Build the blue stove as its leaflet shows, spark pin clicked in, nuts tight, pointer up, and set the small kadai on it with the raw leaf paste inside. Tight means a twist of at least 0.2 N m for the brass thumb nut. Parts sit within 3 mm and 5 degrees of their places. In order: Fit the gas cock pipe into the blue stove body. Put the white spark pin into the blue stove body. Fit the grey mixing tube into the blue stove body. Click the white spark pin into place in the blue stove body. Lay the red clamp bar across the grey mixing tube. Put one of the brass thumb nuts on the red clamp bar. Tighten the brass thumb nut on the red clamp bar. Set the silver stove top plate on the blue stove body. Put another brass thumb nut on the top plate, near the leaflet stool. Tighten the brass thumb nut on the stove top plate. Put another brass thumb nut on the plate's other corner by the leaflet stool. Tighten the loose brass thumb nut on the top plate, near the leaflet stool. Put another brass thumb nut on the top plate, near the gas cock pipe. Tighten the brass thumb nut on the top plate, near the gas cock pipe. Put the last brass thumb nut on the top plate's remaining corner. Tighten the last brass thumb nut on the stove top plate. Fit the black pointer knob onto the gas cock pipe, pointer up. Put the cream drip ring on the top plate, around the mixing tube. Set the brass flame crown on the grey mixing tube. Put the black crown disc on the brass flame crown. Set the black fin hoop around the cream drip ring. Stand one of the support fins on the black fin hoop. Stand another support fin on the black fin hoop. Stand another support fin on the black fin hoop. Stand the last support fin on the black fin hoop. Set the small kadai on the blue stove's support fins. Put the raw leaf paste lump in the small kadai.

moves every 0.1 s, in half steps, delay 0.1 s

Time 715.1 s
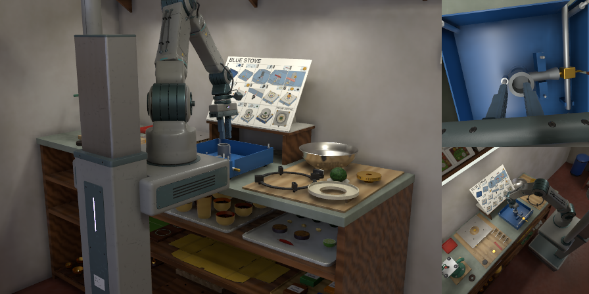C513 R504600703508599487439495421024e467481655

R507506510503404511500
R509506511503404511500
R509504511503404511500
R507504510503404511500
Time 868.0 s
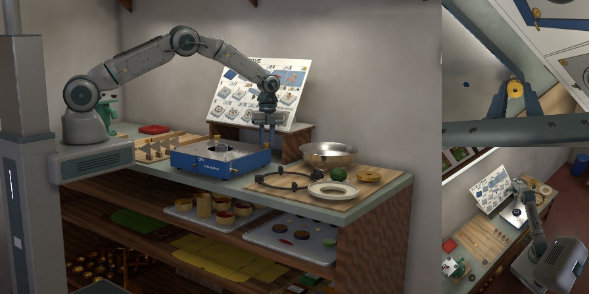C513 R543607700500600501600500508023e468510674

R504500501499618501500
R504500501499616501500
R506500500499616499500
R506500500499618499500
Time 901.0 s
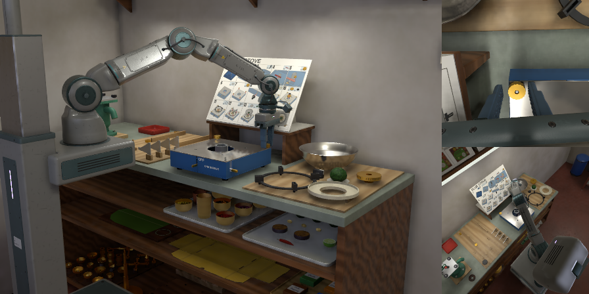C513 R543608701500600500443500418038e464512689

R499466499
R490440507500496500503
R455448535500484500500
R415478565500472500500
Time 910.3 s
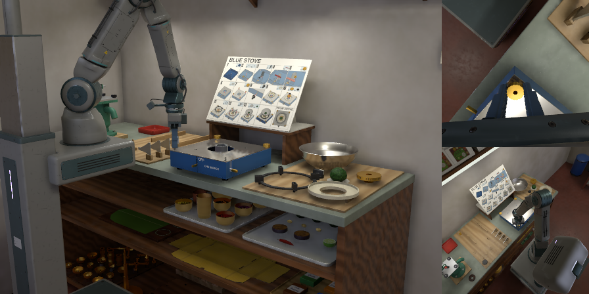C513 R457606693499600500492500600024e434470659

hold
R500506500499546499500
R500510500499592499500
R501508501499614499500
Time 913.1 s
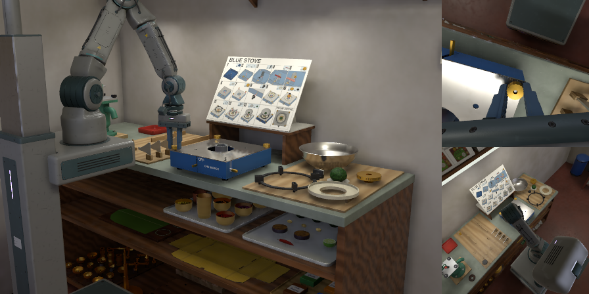C513 R457608693500600501409499540025e413474701

R499500499499528499500
hold
R499500499500492500500
R500502500499452501500
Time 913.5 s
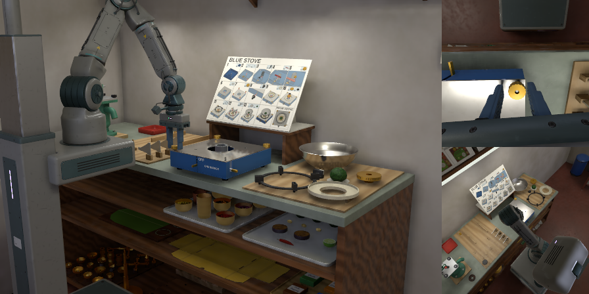C513 R457608693501600500419500559036e411475705

R500502500499408501500
R500500500501384501500
R500498500501380501500
R500498500501380501500
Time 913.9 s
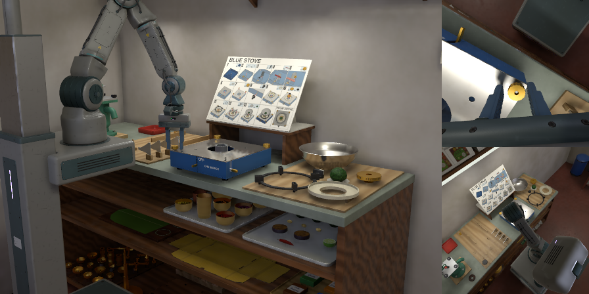C513 R458608693500600500400500498036e414473700

R500500500500380500500
R500500500501380501500
R500500500501380501500
R500500500501382501500
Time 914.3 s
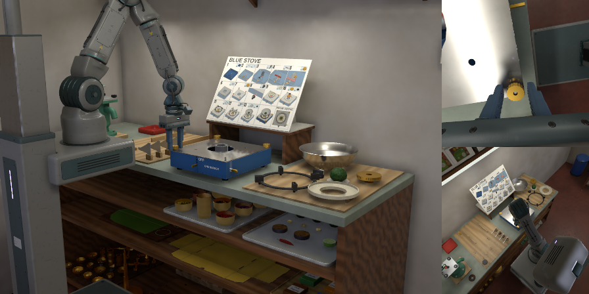C513 R457608693500600500437500423036e418470691

R500500500500382500500
R500500500500380500500
R500500500500380500500
R500500500501382501500
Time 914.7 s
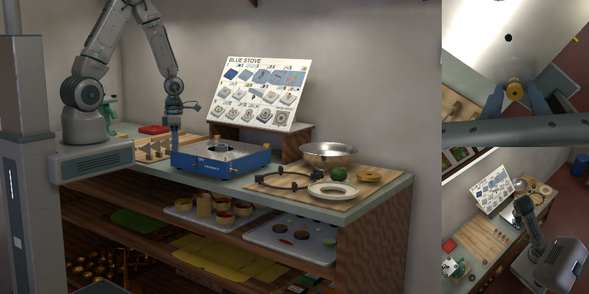C513 R458608693500600500517500402036e422469684

R499500501501382501500
R500498500500380500500
R500500500500380500500
R500500500500382500500
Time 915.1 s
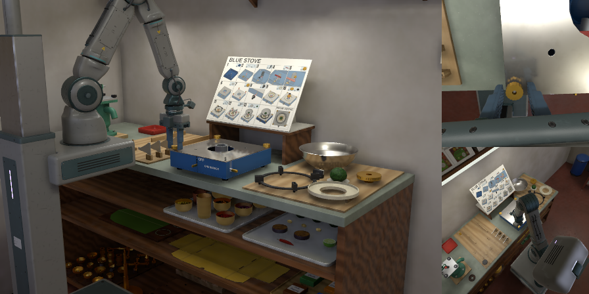C513 R457608693500600500586500449036e425468678

R500500500501382501500
R500500500501382501500
R500500500500388500500
R500500500500428500500
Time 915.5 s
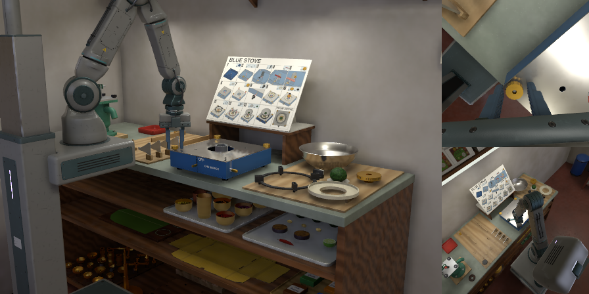C513 R458608693500600500595500531036e429469671

R499500501500472500500
R500500500
hold
R500500500500494500500
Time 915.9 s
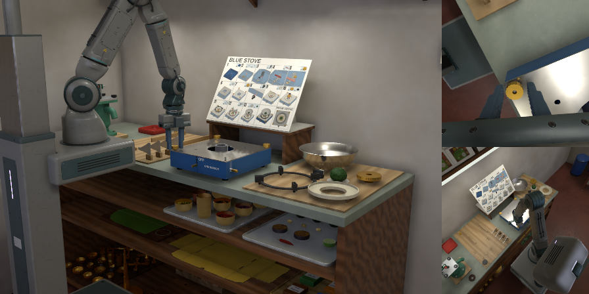C513 R458608693500600500586500551036e430469669

R500500500500454500500
R500500500500410500500
R500500500501386501500
R500500500501388501464
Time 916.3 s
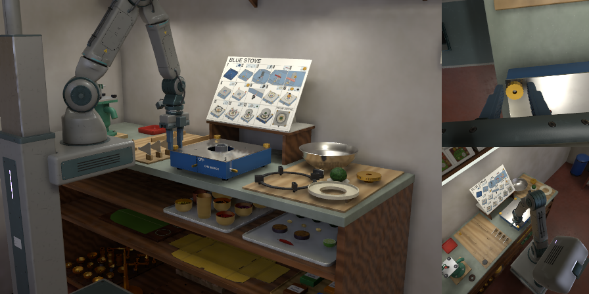C513 R458608693500600500557500582036e432469667

R500500500500428500500
R500500500500472500500
hold
R500500500500508500500
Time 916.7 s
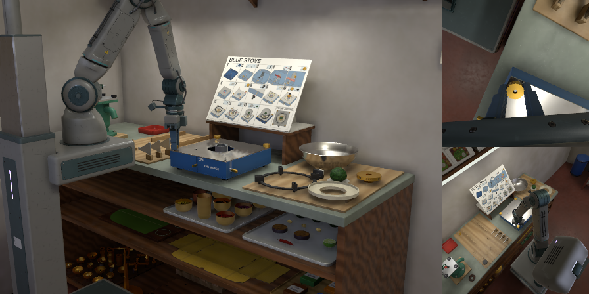C513 R458608693500600500517500598024e434470662

R500500500500548500500
R500500500500592500500
R500500500500616500500
R500500500499620499500
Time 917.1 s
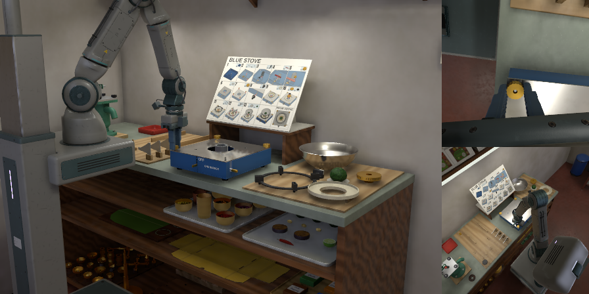C513 R457608693500600500557500582024e433470665

R500500500499620499500
R501500501499620499500
R501500501500620500500
R501500501500618500500
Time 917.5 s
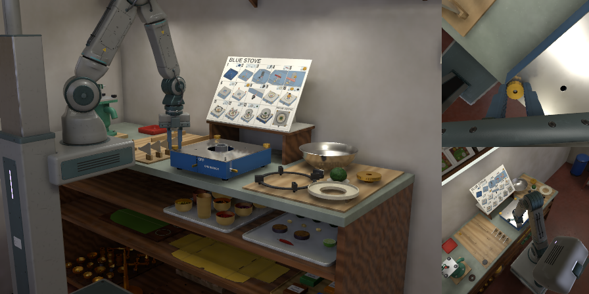C513 R457608693500600500600500510024e429469671

R501500501500618500500
R503498500499620499500
R503498500499620499500
R504498501499620499500
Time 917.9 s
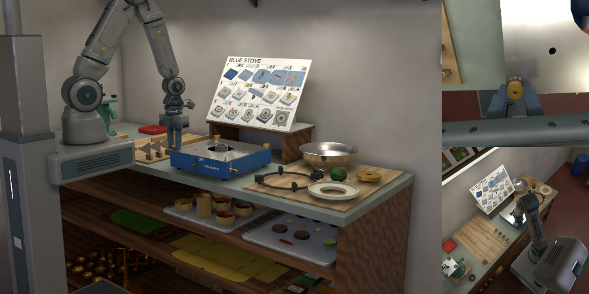C513 R457608693500600500572500431024e426469677

R504500498500620500500
R504500498499620499500
R504500498499620499500e477506539
R504500498499620499500
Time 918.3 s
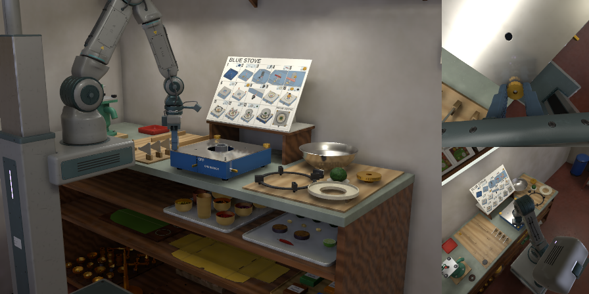C513 R457608693500600500495500400023e423469684

R504500496499620499500
R504498496499620499500
R503498497499620499500
R504498496497620500500
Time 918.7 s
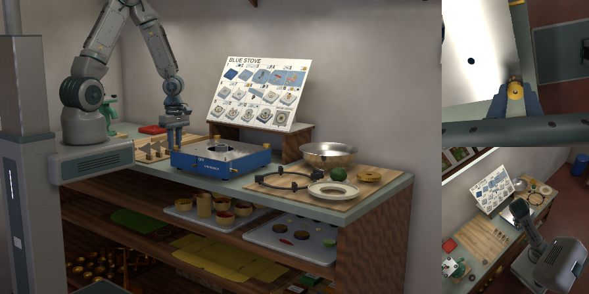C513 R457608693500600501421500439023e418470691

R504498496497620500500
R504498496496620499500
R503498497496620499500
R503498497499612499515
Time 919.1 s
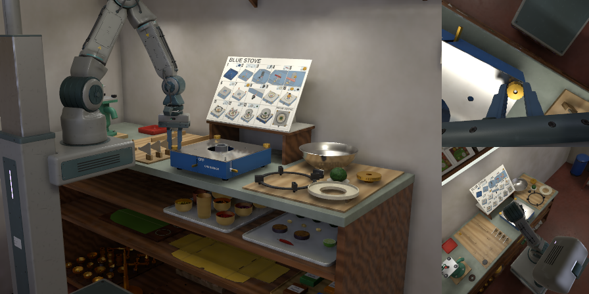C513 R457608693500600500402500520023e414473699

R503498497499572499512
hold
hold
R500502500500492500500
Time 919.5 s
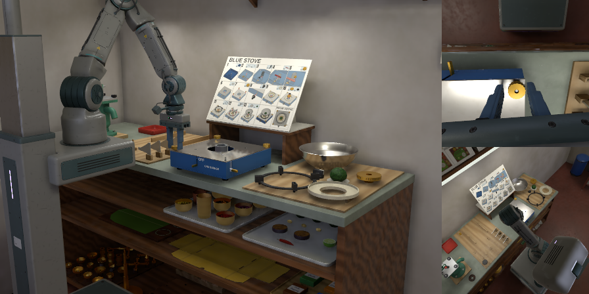C513 R458608693500600500419500559035e411475704

R500500500500452500500
R500500500500408500500
R500500500500384500500
R499500499501380501500
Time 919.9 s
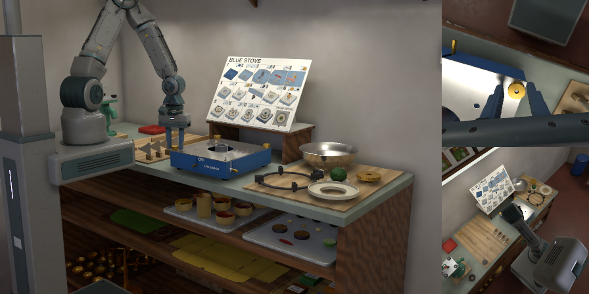C513 R458608693500600500402500520035e412474701

R500500500501380501500
R500500500501380501500
R500500500500380500500
R500498500500382500500
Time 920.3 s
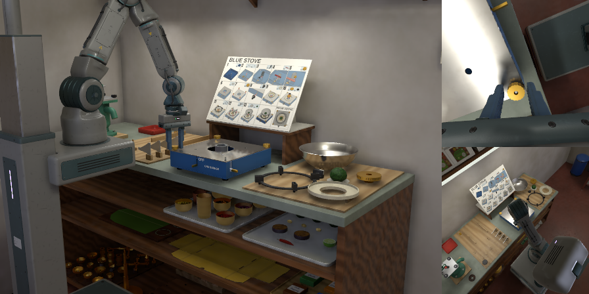C513 R457608693500600500422500438035e417471693

R500498500500382500500
R500500500501380501500
R500500500500380503500
R500500500500382500500
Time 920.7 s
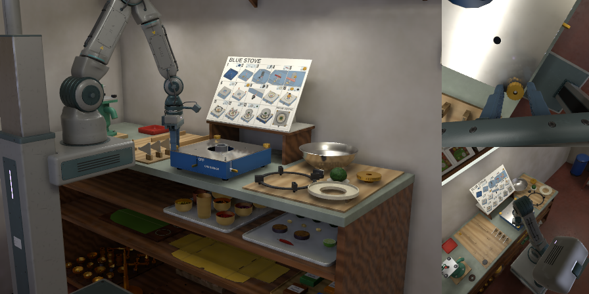C513 R457608693500600500496500400035e421469685

R499500501500382500500
R500500500501380501500
R500500500501380501500
R500500500500390500500
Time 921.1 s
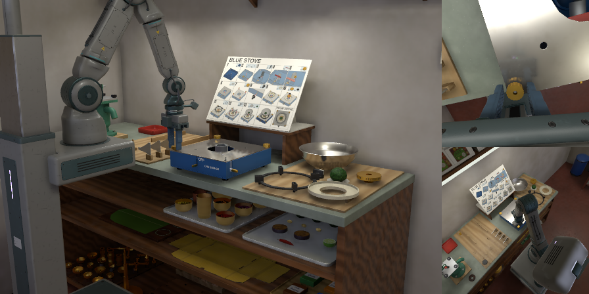C513 R458608693500600500573500432035e425469679

R500500500500430500500
R500500500500472500500
hold
hold
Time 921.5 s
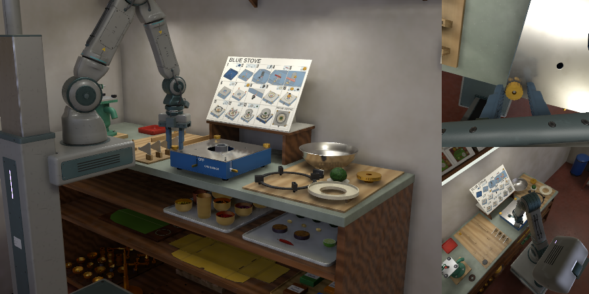C513 R458608693500600500595500468035e427469675

R500500500500454500500
R500500500500406500500
R500500500501382501500
R500500500501380501500
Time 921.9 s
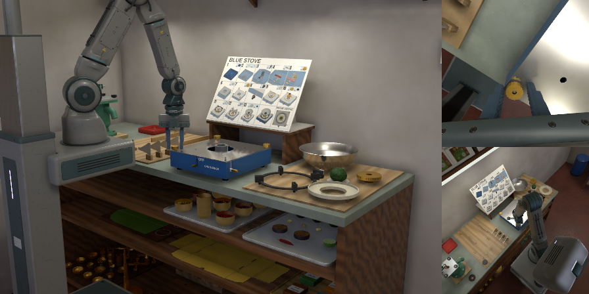C513 R458608693500600500599500510035e428469673

R500500500500380500500
R500500500500382500500e514502477
R499498501501382501500
R500498500501388501465
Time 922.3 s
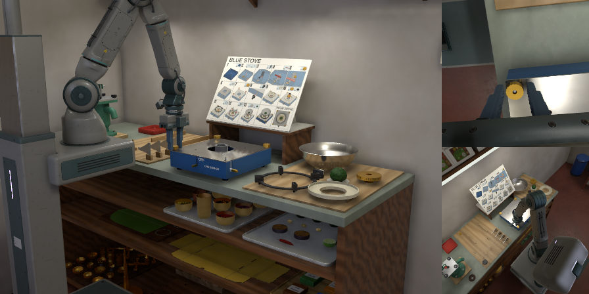C513 R457608693500600499557500582035e432469667

R501500499501428499500
R500502500501472499500
hold
R499502501501510501500
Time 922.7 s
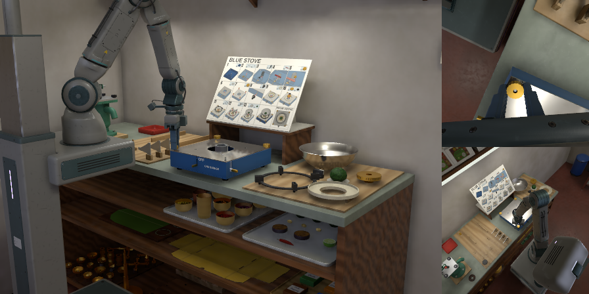C513 R458608693500600500517500599025e434470663

R499502501500550500500
R499502501500592500500
R500502500500616500500
R501502501500622500500
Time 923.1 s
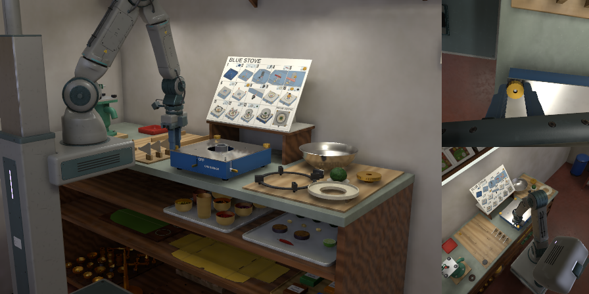C513 R457608693500600500556500583024e432469665

R501502501500622500500
R501500501497622500500
R501500501497624500500
R501500501499624499500
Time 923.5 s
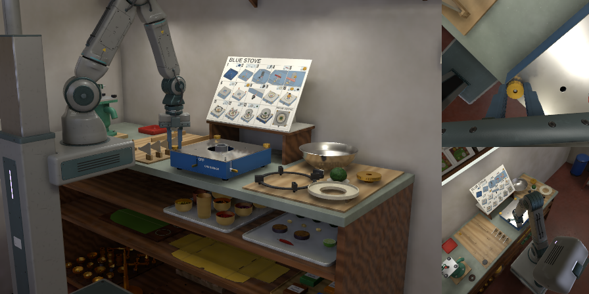C513 R457608693500600500599500511024e429469671

R503500503501622499500
R503500503501622499500
R504500501499622499500
R504500501499622499500
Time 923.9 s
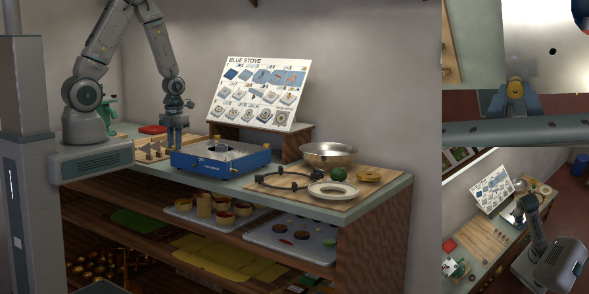C513 R457608693500600500573500432024e425469677

R504500501499624499500
R503500500500624497500
R503500500500622497500
R501500499499622499500
